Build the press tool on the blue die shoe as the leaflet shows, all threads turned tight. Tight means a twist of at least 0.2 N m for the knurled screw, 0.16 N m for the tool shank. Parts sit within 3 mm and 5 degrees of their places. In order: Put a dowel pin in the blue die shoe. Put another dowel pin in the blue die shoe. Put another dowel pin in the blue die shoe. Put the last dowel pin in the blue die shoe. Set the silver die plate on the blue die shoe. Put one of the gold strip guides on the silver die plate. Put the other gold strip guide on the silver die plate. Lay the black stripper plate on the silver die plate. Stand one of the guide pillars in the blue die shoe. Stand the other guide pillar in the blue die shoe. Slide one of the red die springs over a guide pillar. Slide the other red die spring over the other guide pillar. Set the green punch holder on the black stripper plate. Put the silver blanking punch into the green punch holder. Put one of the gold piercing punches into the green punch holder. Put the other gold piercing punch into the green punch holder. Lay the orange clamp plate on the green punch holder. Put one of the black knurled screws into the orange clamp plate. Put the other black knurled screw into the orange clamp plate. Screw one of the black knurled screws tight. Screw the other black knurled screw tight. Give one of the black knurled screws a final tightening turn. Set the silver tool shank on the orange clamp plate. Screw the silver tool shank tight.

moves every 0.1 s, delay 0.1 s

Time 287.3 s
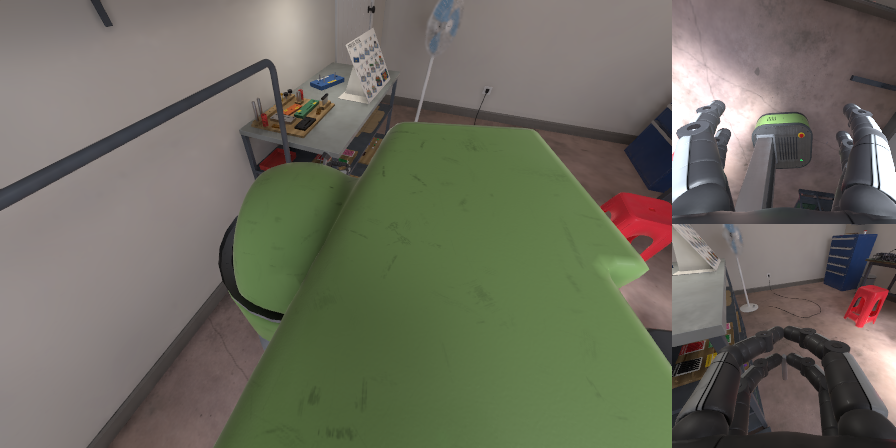C549 R507639442569527567570500428000t518494646i518507646m482510647r482490647e482625324 L479649086500600500402500521126t518574647i518426647m482426647r482574647e481611159 E417549

R490457501500512500500
R490460500500512500500
R490463499500511500500
R490465500500510500500
R492470499500509500500
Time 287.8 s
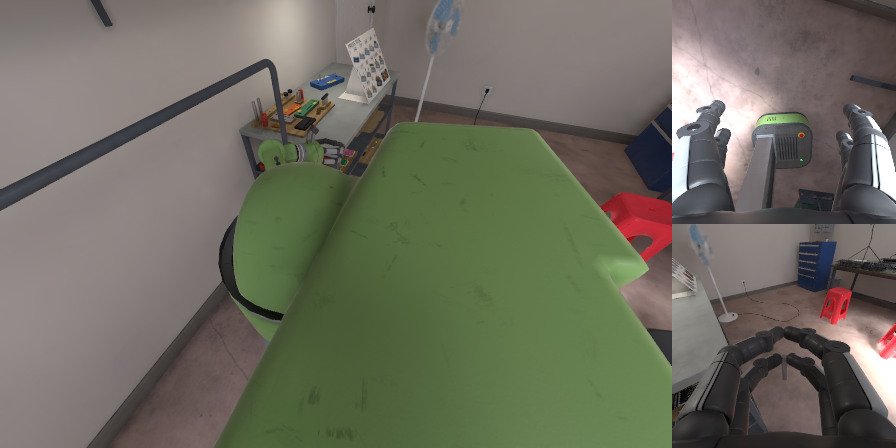C549 R501619442582527551553500415000t518494646i518507646m482510647r482490647e475611336 L479649086500600500402500521126t518574647i518426647m482426647r482574647e481611158 E417549

R493473499500507500500
R494478499500506500500
R496482499500505500500
R498488499500504500500
R499492499
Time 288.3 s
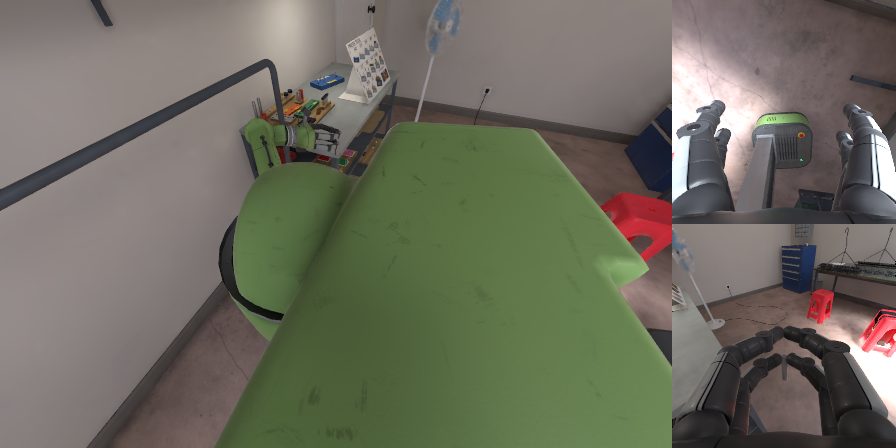C549 R498607442587526541543500410000t518494646i518507646m482510647r482490647e470600343 L479649086500600500402500521126t518574647i518426647m482426647r482574647e481611158 E417549

hold
R500498499
hold
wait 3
R501498498
R501497497
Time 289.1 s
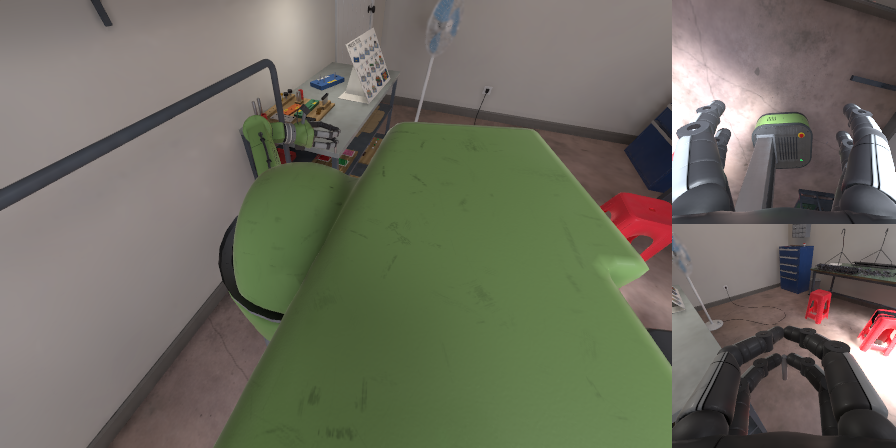C549 R498606442588526540542500409000t518494646i518507646m482510647r482490647e469598344 L479649086500600500402500521126t518574647i518426647m482426647r482574647e481611158 E417549

R501497498
hold
hold
hold
B499496500
B496486500
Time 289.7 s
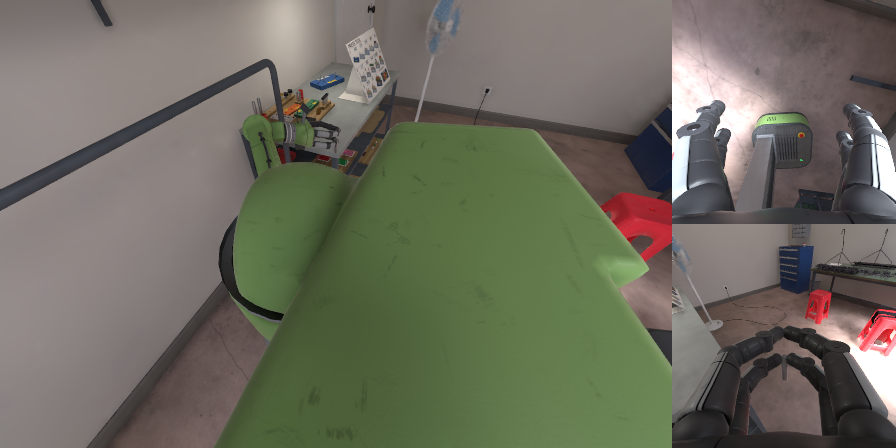C549 R498605441588526540542500409000t518494646i518507646m482510647r482490647e469598344 L479649086500600500402500521126t518574647i518426647m482426647r482574647e481611158 E417549

B492473500
B488461500
B485452500
B484446500
B483444501
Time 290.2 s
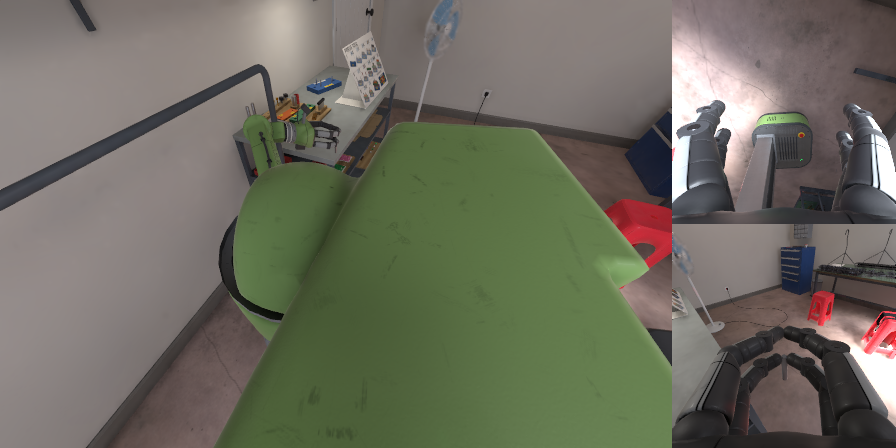C548 R498605442588526541542500409000t518494646i518507646m482510647r482490647e470598345 L479650087500600500402500521126t518574647i518426647m482426647r482574647e482611160 E417549

B484445501
B485450500
B488458500
B490469500
B494481500
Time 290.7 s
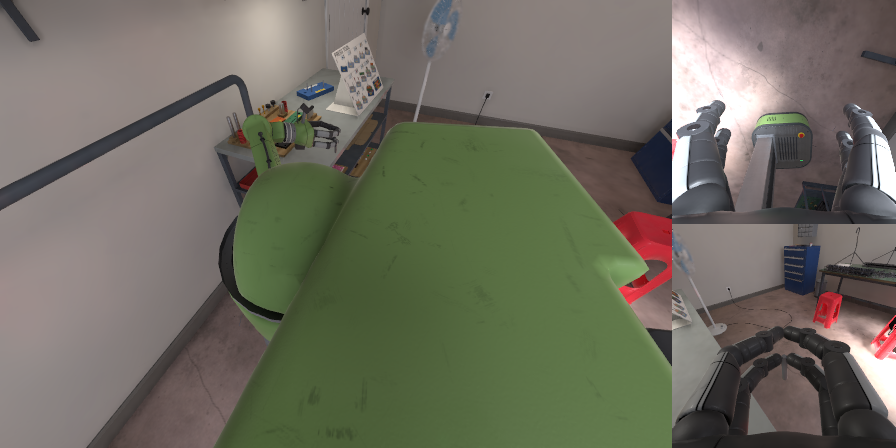C549 R498606441588527540542500409000t518494646i518507646m482510647r482490647e469598345 L479649085500600500402500521126t518574647i518426647m482426647r482574647e481611159 E417549

hold
B500499500
hold
B500499500
B499497500
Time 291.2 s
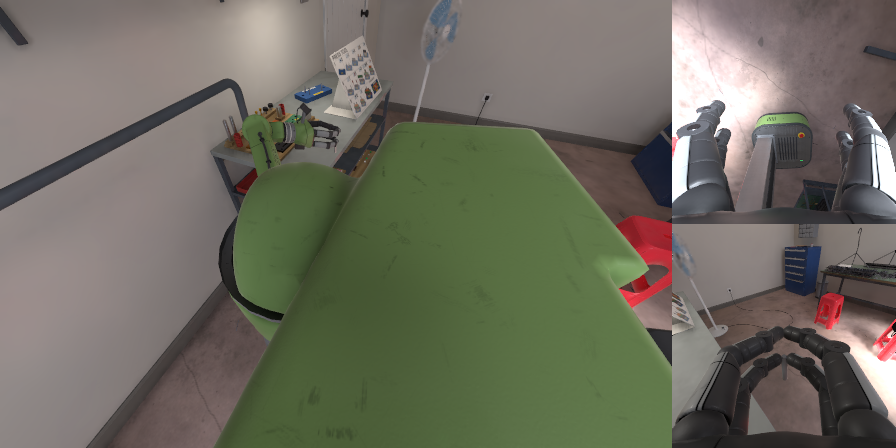C548 R498604441588526541542500409000t518494646i518507646m482510647r482490647e469598345 L479650086500600501402500521126t518574647i518426647m482426647r482574647e481611159 E417549

B499496500
B499496500
B499496500
B498496500
B498495500
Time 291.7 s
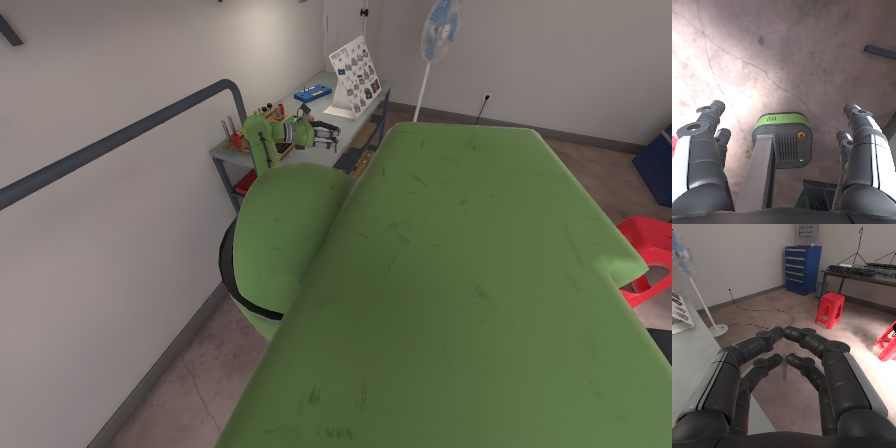C549 R498605441588526540542500409000t518494646i518507646m482510647r482490647e469598344 L479649086500600500402500521126t518574647i518426647m482426647r482574647e481611158 E417549

B498494500
B499494500
B498493500
B498493500
B498492501
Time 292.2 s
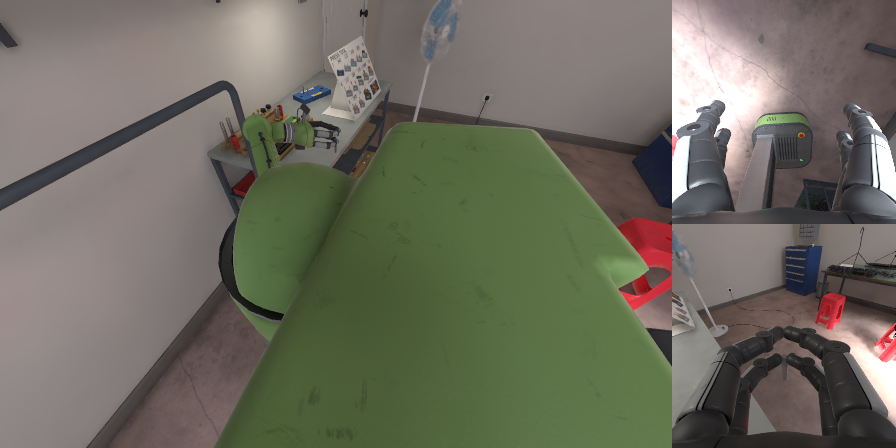C549 R498605441588526540542500409000t518494646i518507646m482510647r482490647e469598344 L479649086500600500402500521126t518574647i518426647m482426647r482574647e481611158 E417549

B498492500
B497491500
B497491500
B497491500
B497491500
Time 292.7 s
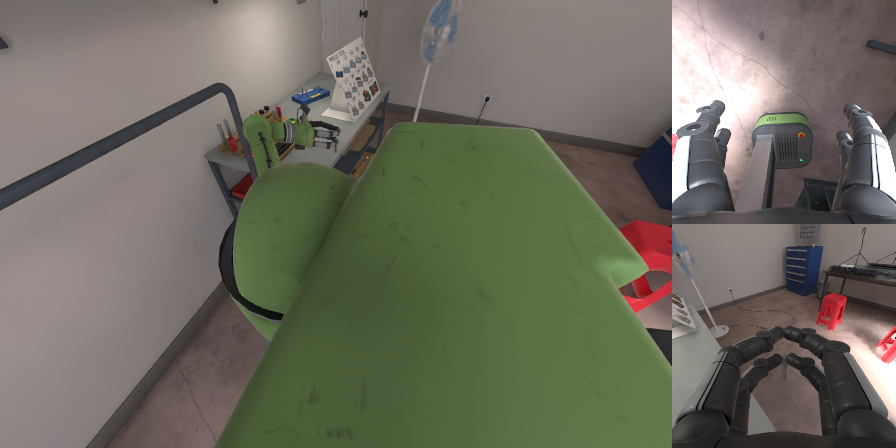C549 R498605441588526540542500409000t518494646i518507646m482510647r482490647e469598344 L479649086500600500402500521126t518574647i518426647m482426647r482574647e481611158 E417549

B497490500
B497490500
B497490500
B497490500
B497489500
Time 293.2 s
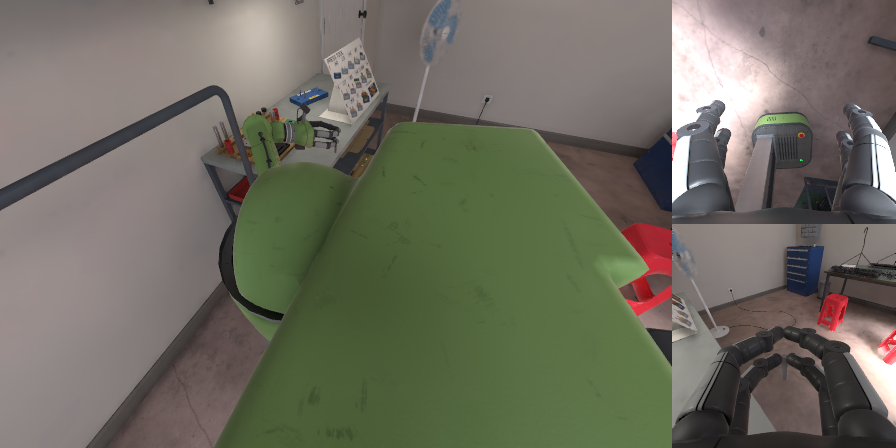C549 R498605441588526540542500409000t518494646i518507646m482510647r482490647e469598345 L479649086500600500402500521126t518574647i518426647m482426647r482574647e481611159 E417549

B497489500
B497489500
B497490500
B497490500
B497489500
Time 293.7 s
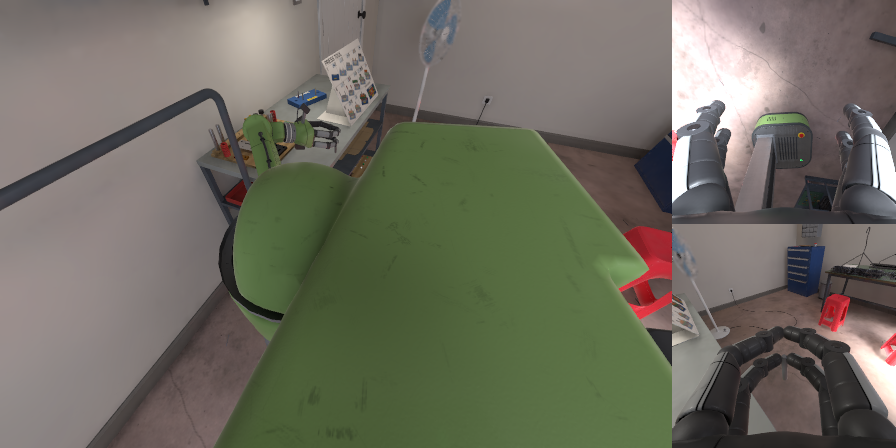C549 R498605441588526540542500409000t518494646i518507646m482510647r482490647e469598344 L479649086500600500402500521126t518574647i518426647m482426647r482574647e481611158 E417549

B497489500
B497490501
B497490500
B497490500
B497490500
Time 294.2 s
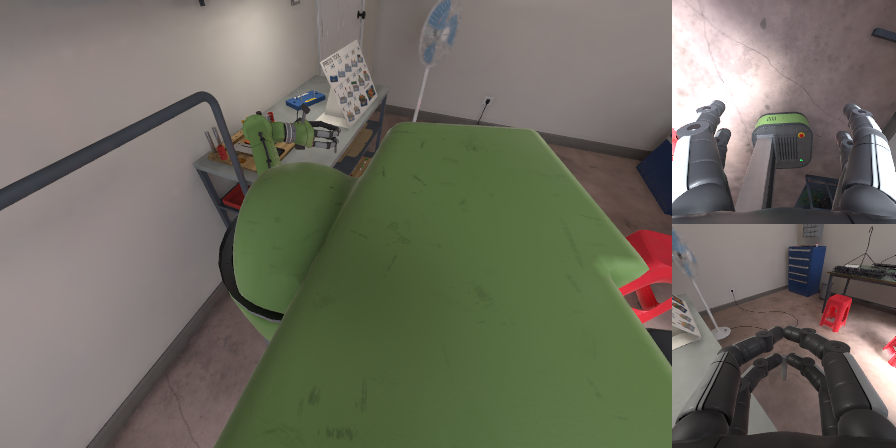C549 R498605441588526540542500409000t518494646i518507646m482510647r482490647e469598344 L479649086500600500402500521126t518574647i518426647m482426647r482574647e481611158 E417549

B497490500
B497490500
B497491500
B497492500
B497492500
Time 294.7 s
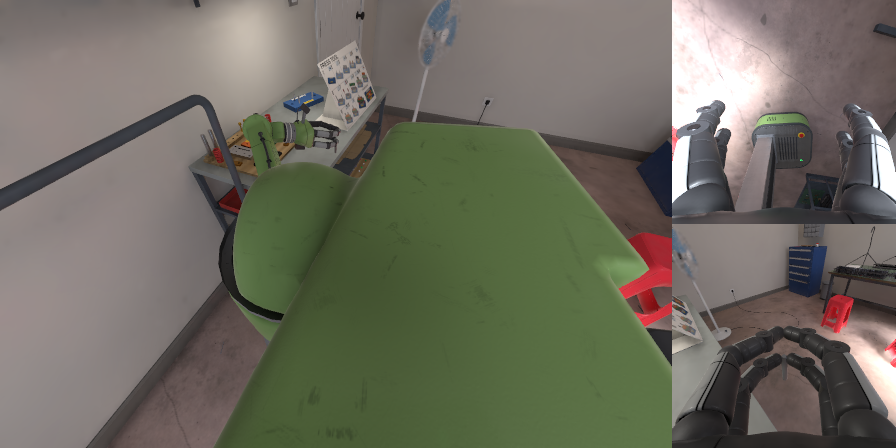C549 R498605441588526540542500409000t518494646i518507646m482510647r482490647e469598344 L479649086500600500402500521126t518574647i518426647m482426647r482574647e481611158 E417549

B498492500
B498492500
B498493500
B498494500
B498494500
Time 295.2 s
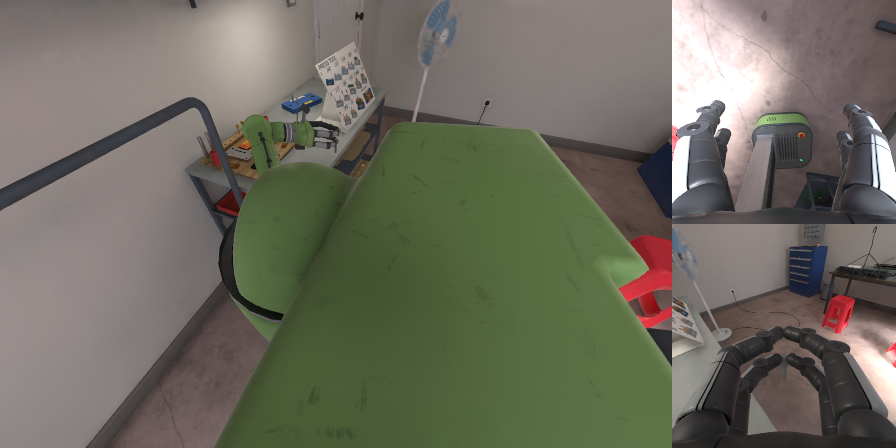C549 R498605441588526540542500409000t518494646i518507646m482510647r482490647e469598344 L479649086500600500402500521126t518574647i518426647m482426647r482574647e481611158 E417549

B498494500
B499495500
B499496500
B499496500
B499497500
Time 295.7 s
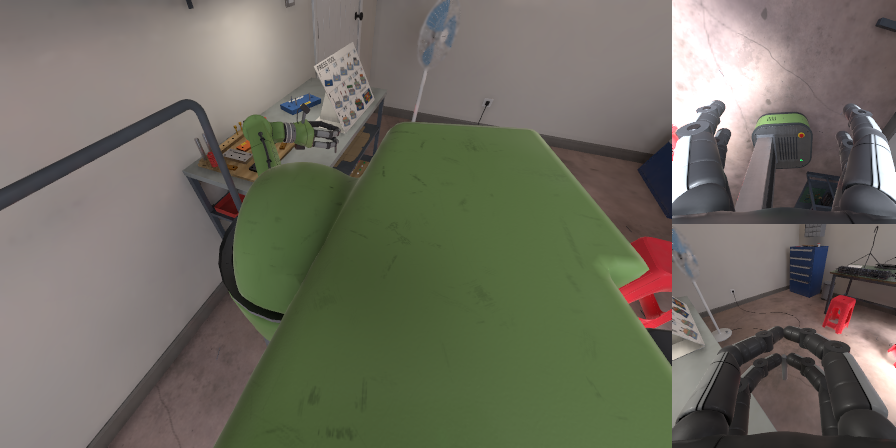C549 R498605441588527540542500409000t518494646i518507646m482510647r482490647e469598344 L479649086500600500402500521126t518574647i518426647m482426647r482574647e481611158 E417549

B499497500
hold
B499499500
hold
B499496500
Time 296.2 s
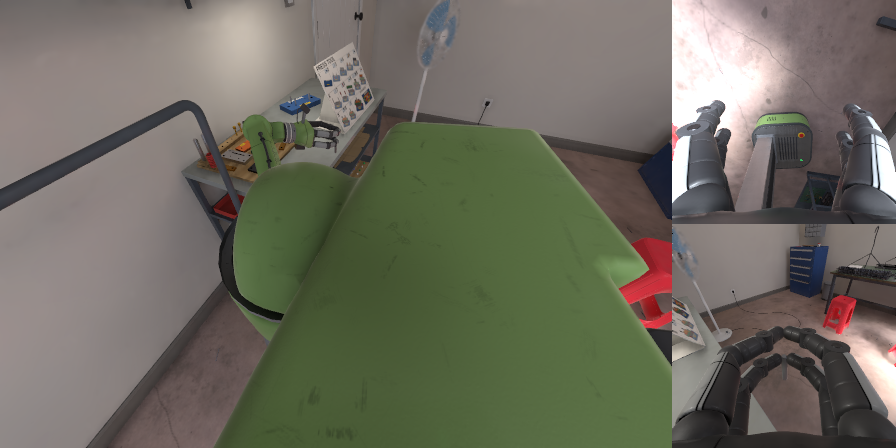C549 R498605441588527540542500409000t518494646i518507646m482510647r482490647e469598344 L479649086500600500402500521126t518574647i518426647m482426647r482574647e481611158 E417549

B496486501
B492472501
B488460500
B486454500
B487455500
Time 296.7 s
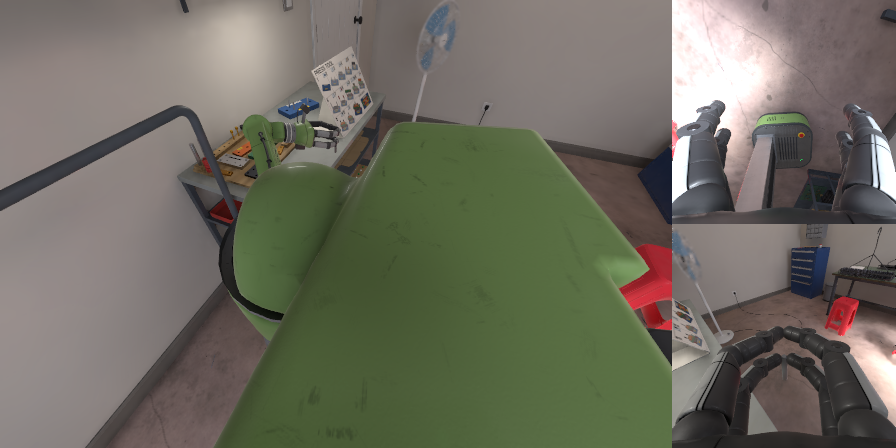C548 R498604442588526541542500409000t518494646i518507646m482510647r482490647e470598346 L479650087500600501402500521126t518574647i518426647m482426647r482574647e482611161 E417549

B489463500
B493476500
B497490501
B498493505
B495486513
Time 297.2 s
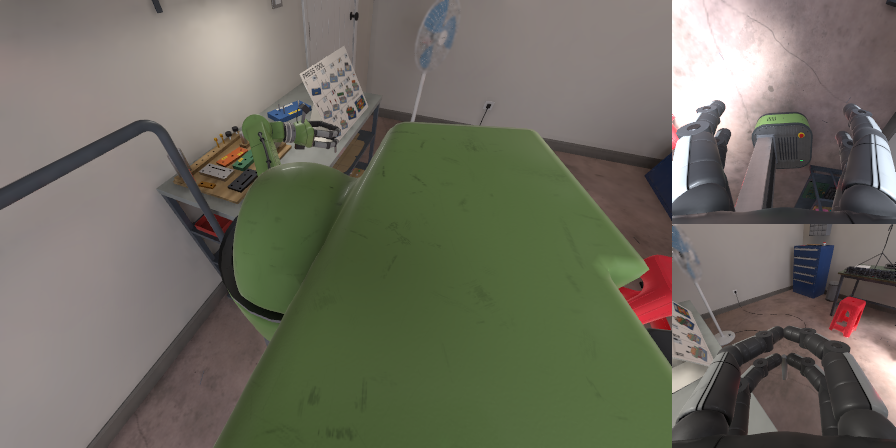C549 R498606440587527540542500409000t518494646i518507646m482510647r482490647e468598342 L478649084500600500402500521126t518574647i518426647m482426647r482574647e480611156 E417549

B491475521
B488465527
B486456533
B484449539
B482444544
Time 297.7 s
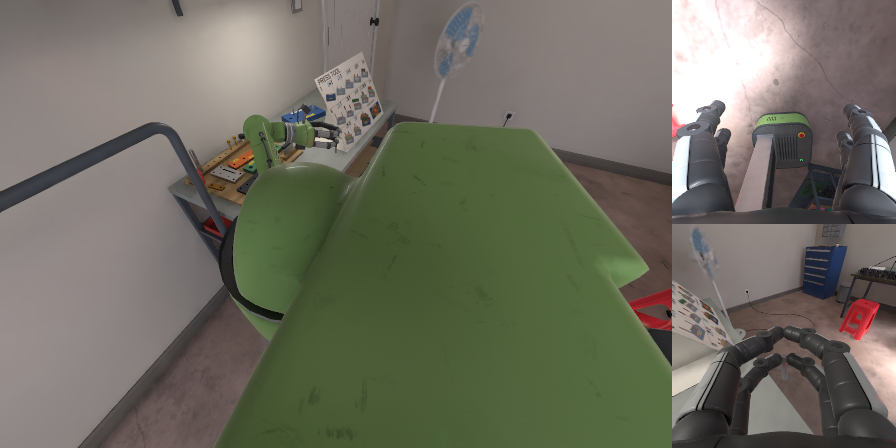C549 R498605442588526540542500409000t518494646i518507646m482510647r482490647e469598345 L479649086500600500402500521126t518574647i518426647m482426647r482574647e481611159 E417549

B481441547
B481439548
B482439548
B482440547
B482444544
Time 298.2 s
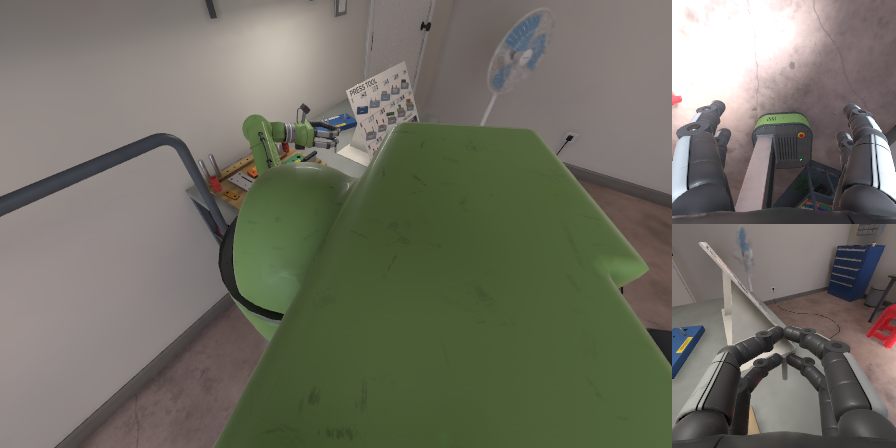C549 R498605442587527540542500409000t518494646i518507646m482510647r482490647e469598344 L479649086500600500402500521126t518574647i518426647m482426647r482574647e481611159 E417549

B484449540
B486456535
B488464529
B491473522
B494482514
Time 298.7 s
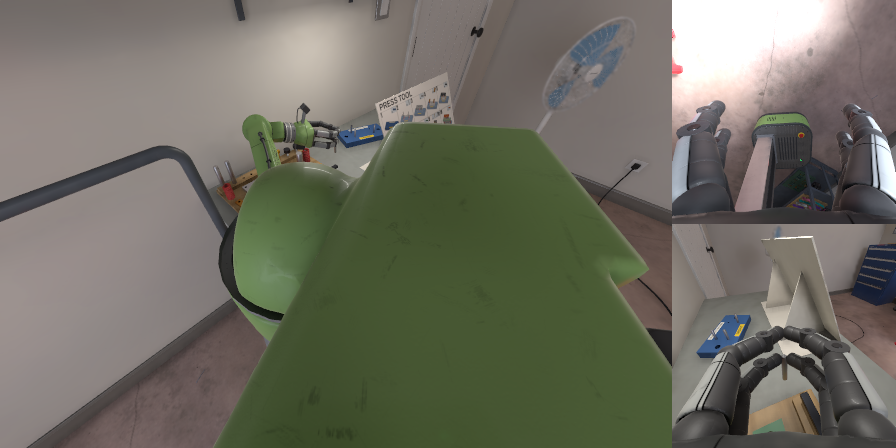C549 R498605441588527540542500409000t518494646i518507646m482510647r482490647e469598343 L479649085500600500402500521126t518574647i518426647m482426647r482574647e481611157 E417549

hold
hold
hold
L500501499
hold
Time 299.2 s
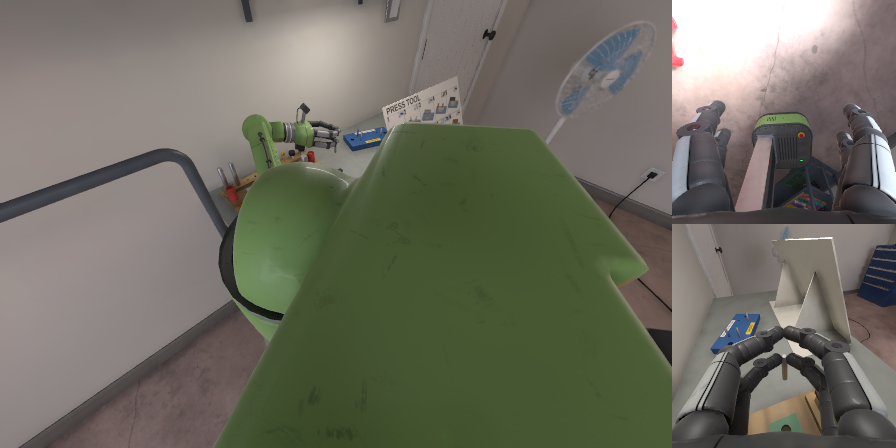C549 R498605441588526540542500409000t518494646i518507646m482510647r482490647e469598344 L479650086500600500402500521126t518574647i518426647m482426647r482574647e481611158 E417549

hold
hold
hold
hold
hold
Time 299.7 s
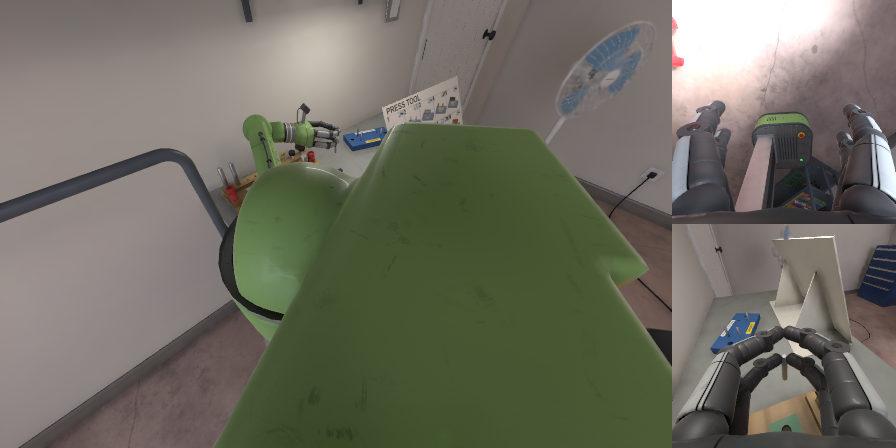C549 R498605441588526540542500409000t518494646i518507646m482510647r482490647e469598344 L479649086500600500402500521126t518574647i518426647m482426647r482574647e481611158 E417549

B499499500
B496494500
B491486501
B485477502
B480468502
